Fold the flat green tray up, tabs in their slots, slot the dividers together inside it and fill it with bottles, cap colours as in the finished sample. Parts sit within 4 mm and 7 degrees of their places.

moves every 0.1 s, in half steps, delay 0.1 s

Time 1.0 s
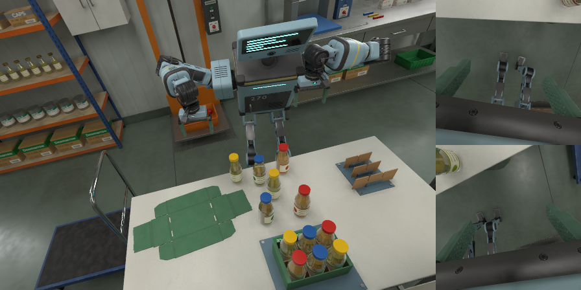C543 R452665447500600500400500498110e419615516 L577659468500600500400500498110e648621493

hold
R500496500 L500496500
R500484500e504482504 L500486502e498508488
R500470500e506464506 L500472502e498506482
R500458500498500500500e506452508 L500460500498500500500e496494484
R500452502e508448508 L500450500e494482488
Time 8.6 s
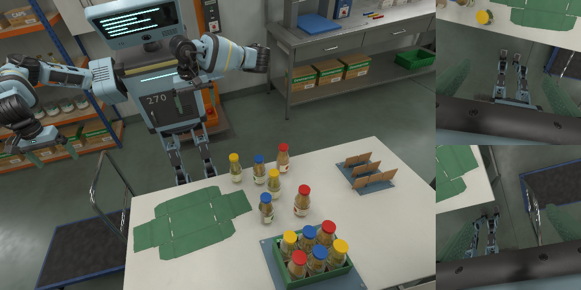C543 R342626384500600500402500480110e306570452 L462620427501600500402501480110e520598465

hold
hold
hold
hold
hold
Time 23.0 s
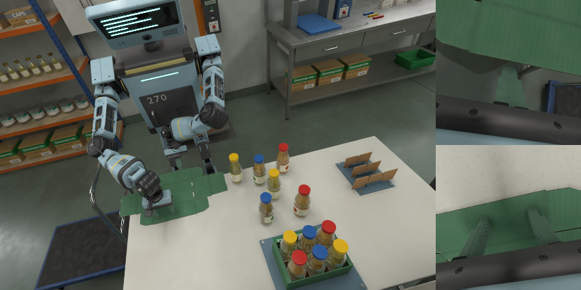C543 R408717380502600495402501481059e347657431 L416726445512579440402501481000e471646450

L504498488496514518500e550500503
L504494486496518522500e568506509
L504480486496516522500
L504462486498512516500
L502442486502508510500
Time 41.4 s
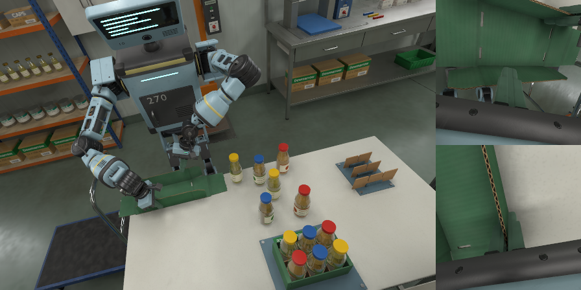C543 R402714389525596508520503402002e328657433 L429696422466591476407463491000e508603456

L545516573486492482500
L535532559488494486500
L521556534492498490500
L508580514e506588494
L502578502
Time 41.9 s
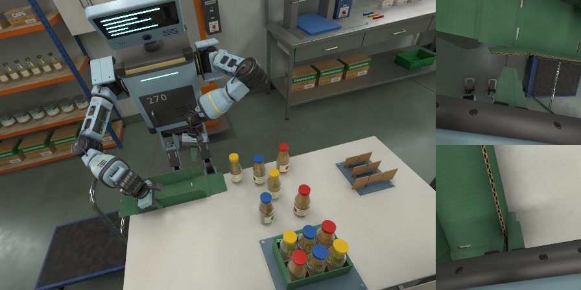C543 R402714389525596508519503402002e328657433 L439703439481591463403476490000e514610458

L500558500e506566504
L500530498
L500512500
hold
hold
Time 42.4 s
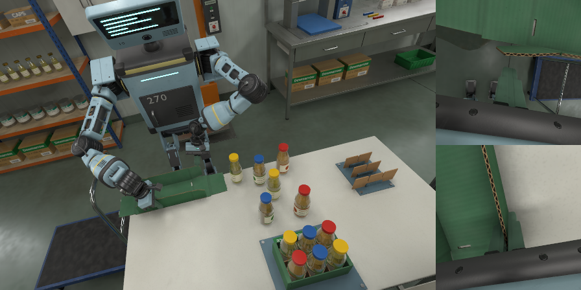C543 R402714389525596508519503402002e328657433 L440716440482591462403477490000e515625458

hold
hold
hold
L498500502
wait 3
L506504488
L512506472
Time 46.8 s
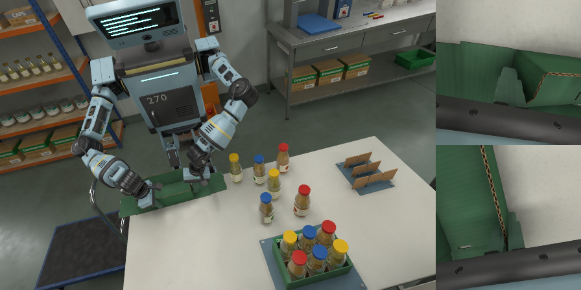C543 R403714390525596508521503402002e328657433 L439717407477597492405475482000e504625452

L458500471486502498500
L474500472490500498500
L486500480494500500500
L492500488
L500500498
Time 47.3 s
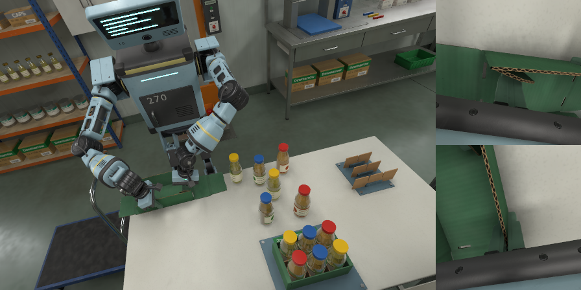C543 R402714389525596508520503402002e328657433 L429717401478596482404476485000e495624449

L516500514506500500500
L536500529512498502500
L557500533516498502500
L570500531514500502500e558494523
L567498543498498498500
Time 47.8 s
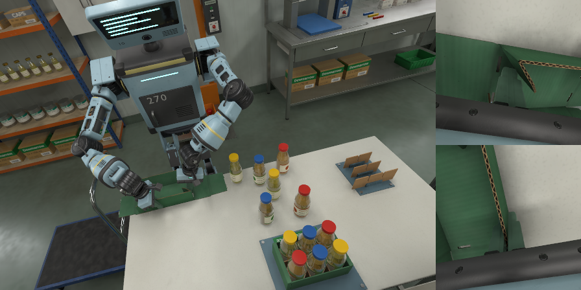C543 R402714389525596508519503402002e328657433 L435717406477597489405475483000e501624451

L555496559484494492500e562468531
L545494569476494492500e563486535
L541494567474494492500e559498537
L543494567472494490500
L543492569470494488500
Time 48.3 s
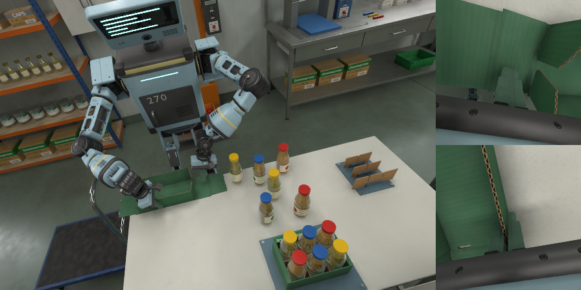C543 R402714389525596508520503402002e328657433 L450716421483595475404478482000e518620460

L543492573470494488500
L543490571468492490500e557556559
L537490559474494492500e547554555
L527492542480496494500e531542540
L514496522488498496500e516526524
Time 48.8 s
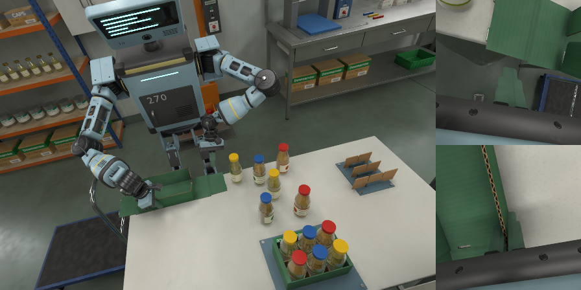C543 R403714389525596508520503402002e328657433 L462713440494586449403483481000e533630474

Le506512510
hold
hold
L502514492496498498500
L504530486492498498500
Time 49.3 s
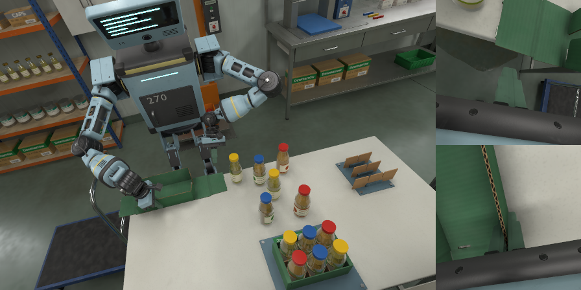C543 R403714389525596508520503402002e328657433 L463712443496583445403483481000e535633477

L506546478488498498500
L508550470486496498500e494554514
L509534466e498540514
L509510466496500500500e500508504
L506488468496500504500e506486500
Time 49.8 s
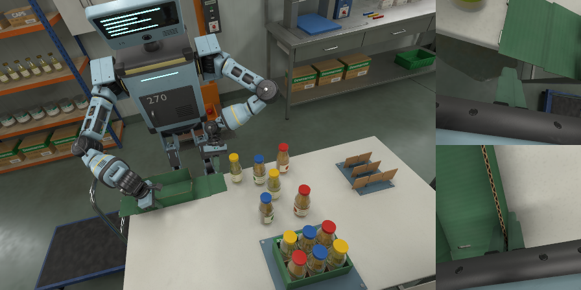C543 R403714389525596508520503402002e328657433 L465722436499578438403484480000e533643479

L502472474498500508500
L496462476498500510500
L488452474494500514500
L474442476488498516500
L464434477484496518510e500490496
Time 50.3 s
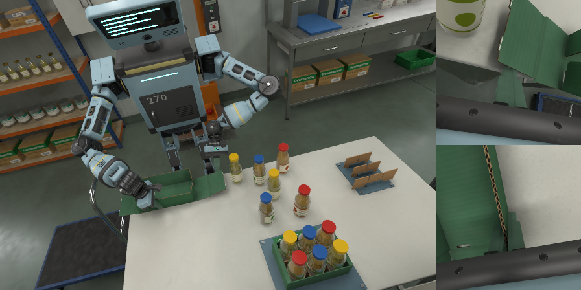C543 R402714389525596507517502402002e328657433 L465715429494576435405476481000e536639480

L456434477484496516500e492492486
L452436477484496514524e484498480
L452442477482496510500e474504472
L450450477482494506528e465508463
L446466473484494502500e451518455
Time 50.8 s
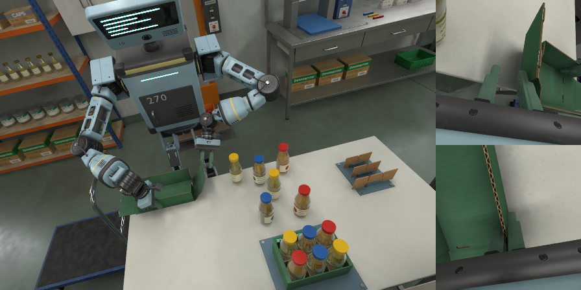C543 R402714389525597507519503402002e328657433 L454698424488564424410461482028e533637476

L442484471484492500531e441528453
L446502471484492498500e435536455
L450512473484492496515e435538463
L456522477484494492500e434538469
L458526479484494490492e434536473
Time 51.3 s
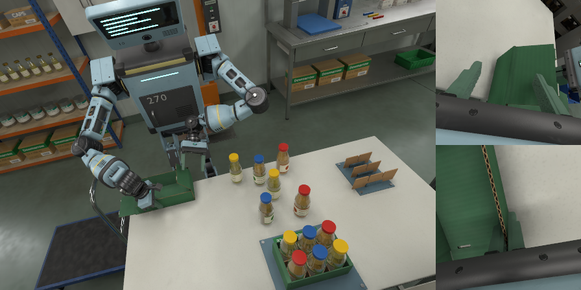C543 R402714389525596508519503402002e328657433 L440695417494552415411459482080e518645465

L462526481486494488500
L466524483486494484494
L480520490488496476500
L492518494490496470494
L500516496491496466500e454504485
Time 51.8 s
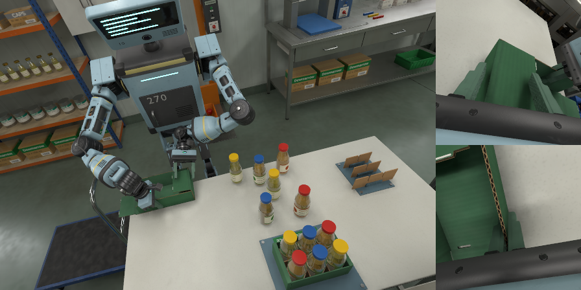C543 R402714389525597508519503402002e329657433 L431700412505540408406470482066e501653459

L502514498493496466500e456500485
L502510498494498472500
L502510498498498480500
L502508492500498488500
L502506486500500494500
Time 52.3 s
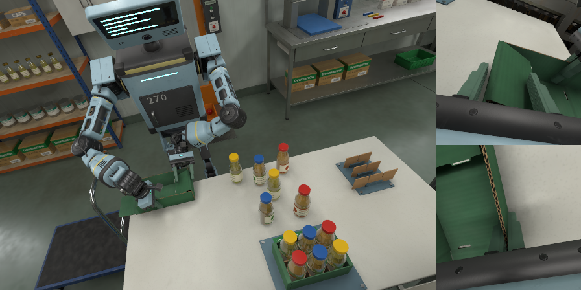C543 R402714389525597508519503402002e329657433 L431703412517531406402494481060e491654456

L504504478502500496500
L506506474504500496487
L510512480512500496500
L512518490522500500485e516486498
L514522498530500504500e524482498
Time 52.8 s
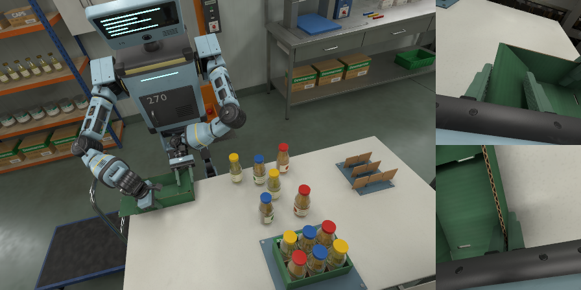C543 R402714389525597507519502402002e328657433 L432705407518534408402500481048e492653456

L514524502536500507496
L518528510538500507500
L518524512536500507491
L514518510526500504500
L510510504514500502500
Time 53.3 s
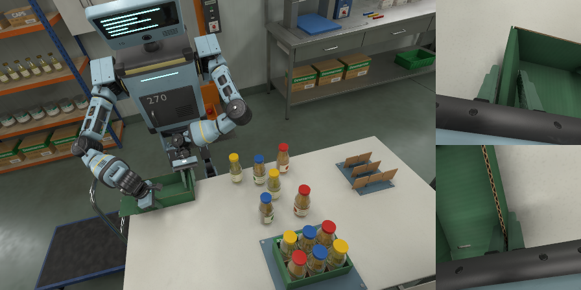C543 R403714389525597507519503402002e328657433 L436711409515561423402501481027e499650457

L508510502506498500487
L508508502504498498500
L508508500
hold
L506508500502498496490
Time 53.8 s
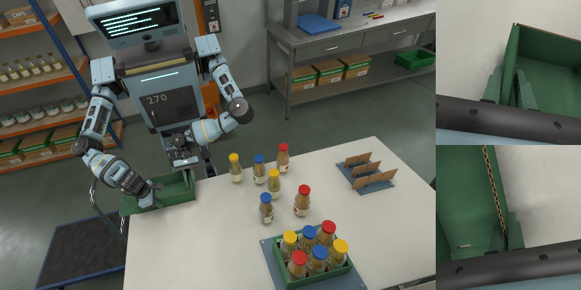C543 R403714390525597508519503402002e329657433 L437712409514566426402499481019e501649457

hold
L506508500502498496492
L502508498502500496494
L500508498502500498494
L498506498502500500495
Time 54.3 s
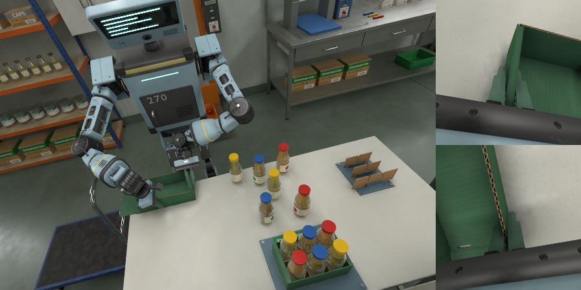C543 R403714389525597508519503402002e329657433 L438712409515566427402501481009e501649457

L500506498502500500495e496496496
Le496496496
hold
hold
L498506498508498502507
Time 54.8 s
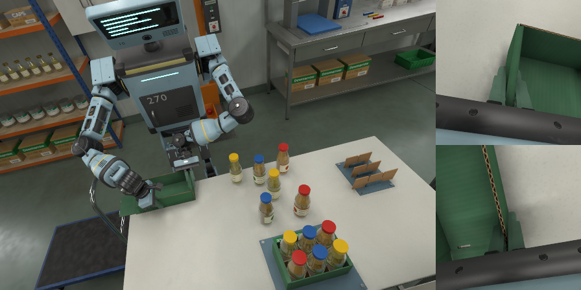C543 R403714389525597508519503402002e329657433 L437712409515566427402501481009e501648457

L498506500516498502500
L498506500528500504507
L500506496532500506507
L500512494528498506500
L500522494522498504500e496494498
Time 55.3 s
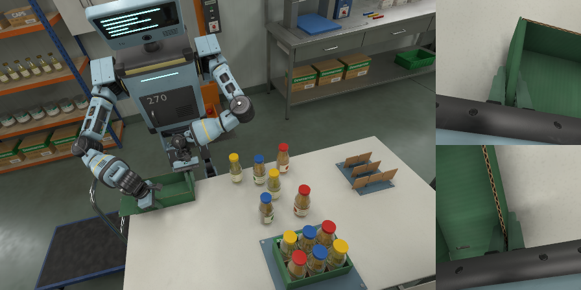C543 R403714389525597507518502402002e328657433 L437713409512580441402501481010e502646456

L500528494514498502507
L500530492508498502500
L502530494
L502528496502498500534
hold
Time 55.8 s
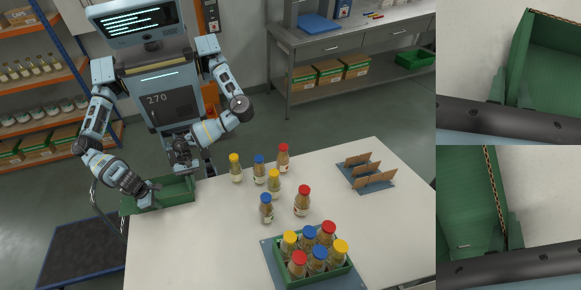C543 R402714389525597506518501402002e328657433 L437717409510586449402501481017e502646457

L502524494
hold
L504522492
L506522492494496494500
L510520492494494490500
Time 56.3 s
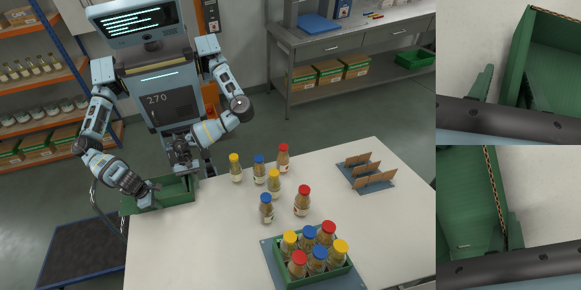C543 R402714389525597506518501402002e328657433 L437718410509587451402500481044e502646457

L512518492494492486500
L516518492492490482500
L514516492492490484500
L512516492494492488500
L506514492494496494500
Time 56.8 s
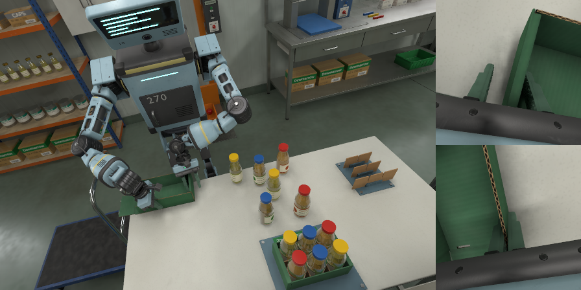C543 R402714389525597506518501402002e328657433 L439717410520585451403509476044e499646455

L500510492494500500500
L496502492496504506500
L492492492496506510500
L492488492496504510500e512488502
L494488494498504508500
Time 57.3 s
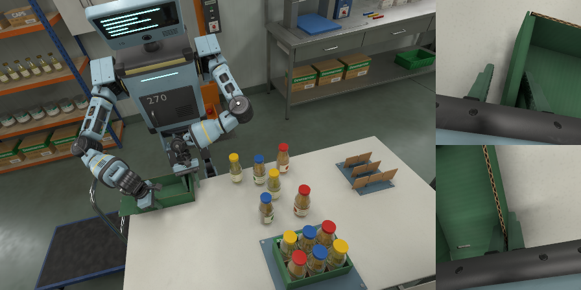C543 R402714389525597507519502402002e328657433 L438716409514585450402504479044e501646456

hold
hold
L498502502
hold
hold
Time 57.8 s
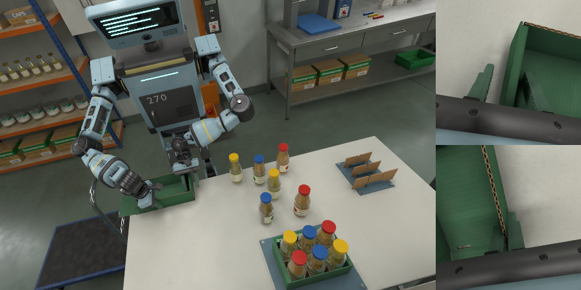C543 R402714389525597507519502402002e328657433 L437714409511585449402501481044e502644456

hold
L500504500
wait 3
L504506500500498496500
L506512500500496492500
L510520500500492488500
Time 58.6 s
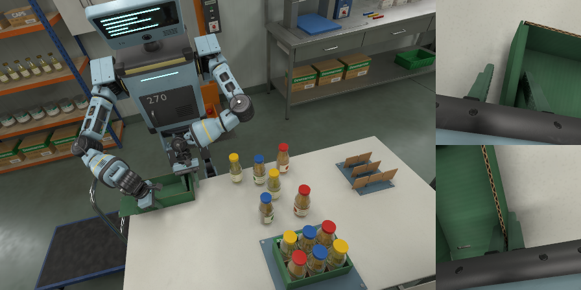C543 R402714389525597507519502402002e328657433 L438715409512585449402502480044e502645456

L514522500498490486500
L514526502498492486500
L512528500498494490500
L506526500
L502518500498500502500
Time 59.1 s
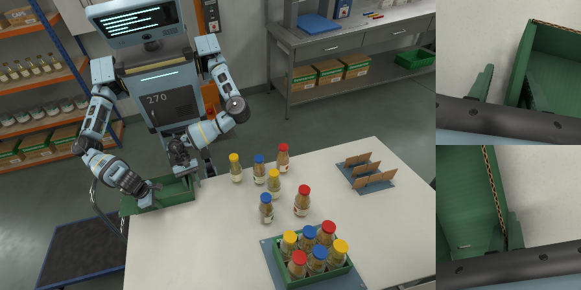C543 R402714389525597507519502402002e329657433 L439717409523584450404511475044e498646455

L496508498498506508500
L492496496496508512500
L492490496494508510500
L494488496494506508500
L496492498
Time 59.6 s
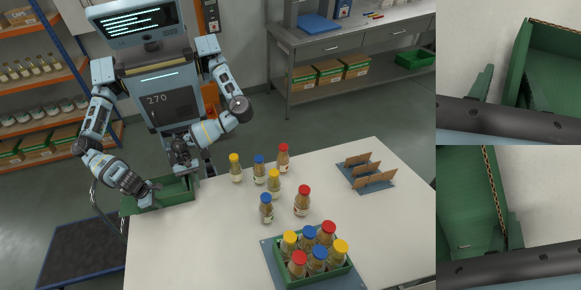C543 R402714389525597507519502402002e328657433 L438716409513586451402503479044e501646456

L498496500
hold
hold
L500502500500500500460
L500502500500500500460
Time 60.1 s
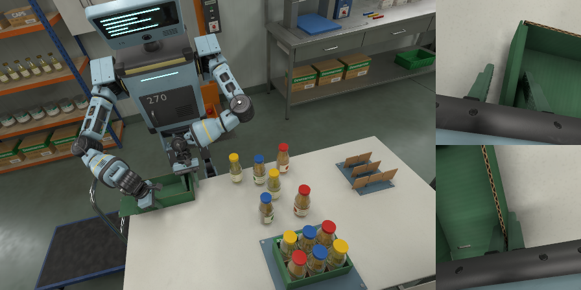C543 R402714389525597507519502402002e328657433 L437715409511585449402501480044e502646456

L500502500500500500463
hold
hold
hold
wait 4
R500502500500500500530
